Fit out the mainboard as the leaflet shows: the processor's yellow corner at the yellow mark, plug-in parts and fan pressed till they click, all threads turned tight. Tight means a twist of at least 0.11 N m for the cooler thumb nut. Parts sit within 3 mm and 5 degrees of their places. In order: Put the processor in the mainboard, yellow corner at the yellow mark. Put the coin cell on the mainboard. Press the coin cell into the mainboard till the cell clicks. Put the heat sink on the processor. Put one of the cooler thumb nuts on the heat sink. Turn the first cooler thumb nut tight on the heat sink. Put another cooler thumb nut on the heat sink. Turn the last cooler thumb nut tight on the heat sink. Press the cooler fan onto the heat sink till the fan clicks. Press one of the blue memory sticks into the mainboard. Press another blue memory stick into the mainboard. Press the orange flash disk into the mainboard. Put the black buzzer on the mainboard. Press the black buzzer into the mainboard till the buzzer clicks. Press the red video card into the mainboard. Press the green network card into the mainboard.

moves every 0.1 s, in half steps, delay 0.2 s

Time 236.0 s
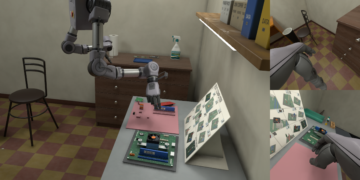C522 R547645567526596497485501401021t514529624i522565625m505564625r489540566l473538559e458598581 L447640756535592516589473463096t515512623i526395624m505394625r484394622l460398603e386594693

R516528626499500489500
R518534599500500492500
R518538566500500494500
R513526530
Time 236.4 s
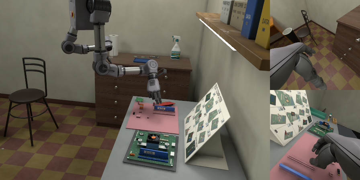C522 R551650594532595498485502401021t514529624i522565625m505564625r489540566l473538559e460601606 L447640756535592517589473463096t515512623i526395624m505394625r484394622l460398603e386594693

R504510509
hold
hold
R511510497502500499500
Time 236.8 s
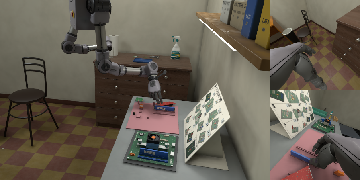C522 R553654600534594497485502401021t514529624i522565625m505564625r489540566l473538559e461601610 L447640756535592516589473463096t515512623i526395624m505394625r484394622l460398603e386594693

R522522495506502500500
R528530497506502500500
R527532499506502500500
R518530501
